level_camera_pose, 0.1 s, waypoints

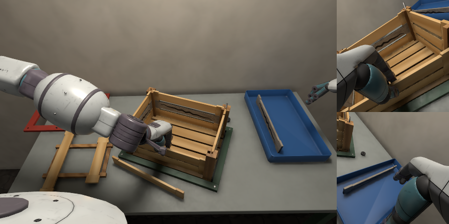R 556 563 547, 0 100 -1, -48 1 88, 119, tips 22 -14 152, 30 129 154, 6 130 155. L -38 657 463, 8 100 0, -42 3 -91, 2, tips 21 -46 153, 29 -69 155, 6 -68 154. Base. Camera 764, -2 71 71, 100 3 0
R639641387500600499452501588119t500500500i500500500m500500500 L491664366508600500458503409002t500500500i500500500m500500500 B500500500

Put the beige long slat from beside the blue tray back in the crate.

R631640385500600500453500588109t499508502i500492501m500491500 L491665366508600500458503409000t500501500i500499500m499500500 B501500500
